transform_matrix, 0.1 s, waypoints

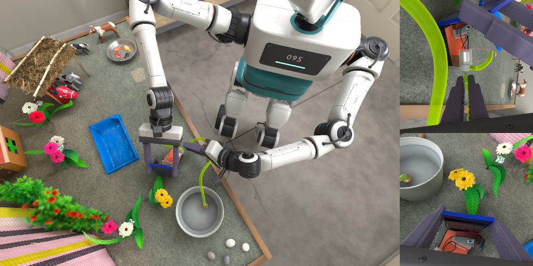R 588 -331 82, 64 11 -76, 16 -99 -1, 79. L 472 -274 54, -20 -80 -56, -9 -56 83, 8. Camera 692 -171 782, -36 -10 -93, -27 96 1
right matrix: 0.752 0.165 0.638 0.588 0.119 -0.986 0.115 -0.331 0.649 -0.010 -0.761 0.082; gripper: 0.079
left matrix: 0.975 -0.094 -0.200 0.472 -0.218 -0.556 -0.802 -0.274 -0.036 0.826 -0.563 0.054; gripper: 0.008

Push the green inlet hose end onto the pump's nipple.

right matrix: 0.758 0.165 0.631 0.585 0.116 -0.986 0.118 -0.330 0.642 -0.016 -0.766 0.080; gripper: 0.060
left matrix: 0.978 -0.092 -0.189 0.481 -0.207 -0.554 -0.806 -0.276 -0.031 0.827 -0.561 0.055; gripper: 0.000
